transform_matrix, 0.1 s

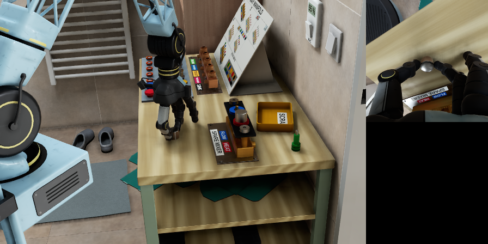R 604 -3 27, 0 1 -100, 99 17 0, 31, tips 0 -28 175, 30 95 176, 0 27 178, -30 95 176. Camera -374 -780 724, 70 53 -47, 58 -82 -6
matrix: -0.170 0.985 0.003 0.604 0.985 0.170 0.007 -0.003 0.007 0.004 -1.000 0.027; gripper: 0.031; thumb: 0.000 -0.028 0.175; index: 0.030 0.095 0.176; middle: 0.000 0.027 0.178; ring: -0.030 0.095 0.176

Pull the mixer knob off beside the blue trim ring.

matrix: -0.167 0.986 0.002 0.604 0.986 0.167 0.007 -0.003 0.007 0.003 -1.000 0.028; gripper: 0.040; thumb: 0.000 -0.035 0.175; index: 0.030 0.103 0.172; middle: 0.000 0.032 0.178; ring: -0.030 0.103 0.172
